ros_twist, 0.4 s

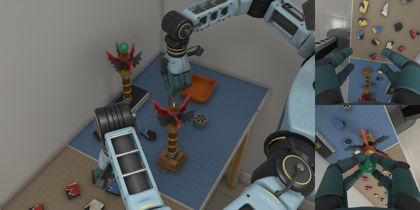R 465 -62 362, -1 -1 -100, -84 55 0, 7, tips 20 -10 128, 19 13 129, -19 15 130, -19 -16 130. L 403 330 370, 0 0 -100, 99 15 0, 56, tips 18 36 131, 19 -36 131, -19 -36 131, -19 36 131. Base. Camera 75 723 1107, 37 -63 -68, -87 -50 0

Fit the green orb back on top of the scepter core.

right_twist: {linear: {x: 0.006, y: 0.020, z: 0.000}, angular: {x: 0.00, y: -0.02, z: 0.04}}
right_gripper: {position: 0.000}
right_thumb: {thumb_x: 0.000, thumb_y: 0.000, thumb_z: 0.000}
right_index: {index_x: 0.000, index_y: 0.000, index_z: 0.000}
right_middle: {middle_x: 0.000, middle_y: 0.000, middle_z: 0.000}
right_ring: {ring_x: 0.000, ring_y: 0.000, ring_z: 0.000}
left_twist: {linear: {x: 0.000, y: 0.000, z: 0.000}, angular: {x: 0.00, y: 0.00, z: 0.00}}
left_gripper: {position: 0.056}
left_thumb: {thumb_x: 0.000, thumb_y: 0.000, thumb_z: 0.000}
left_index: {index_x: 0.000, index_y: 0.000, index_z: 0.000}
left_middle: {middle_x: 0.000, middle_y: 0.000, middle_z: 0.000}
left_ring: {ring_x: 0.000, ring_y: 0.000, ring_z: 0.000}
cmd_vel: {linear: {x: 0.000, y: 0.000}, angular: {z: 0.000}}
